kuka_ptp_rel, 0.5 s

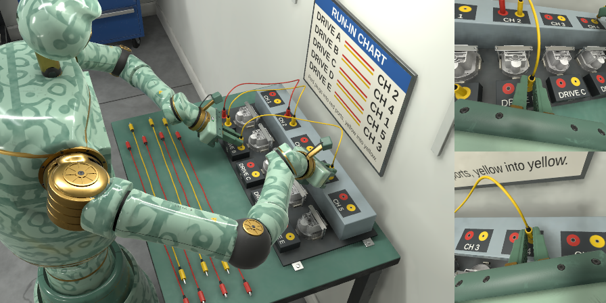R joints 82 34 -92 88 42 -52 -100, 684 -141 108, 77 19 -60, 24 -97 0, 11. L joints 52 39 -74 119 25 -76 -93, 519 90 65, 77 -26 -59, -32 -95 0, 11. Torso joints 299. Base. Camera 124 -855 1052, 25 66 -71, 94 -35 0

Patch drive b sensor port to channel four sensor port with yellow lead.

R: PTP_REL {A1 -2.31, A2 -1.13, A3 -0.14, A4 -2.94, A5 -3.53, A6 2.90, A7 0.26}
R: GRIP(0.1)
L: PTP_REL {A1 -1.25, A2 -0.52, A3 -1.07, A4 -3.08, A5 -3.39, A6 3.51, A7 -0.08}
L: GRIP(0.2)
